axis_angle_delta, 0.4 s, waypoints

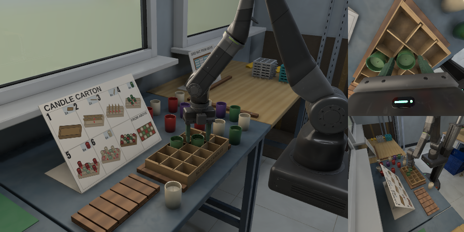R 463 81 68, 0 1 -100, -70 -71 -1, 64. Base. Camera -53 966 625, 53 -74 -41, -81 -58 1

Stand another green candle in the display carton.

position: 0.0 0.0 0.8; gripper: 6.4
base: 0.0 0.0 0.0
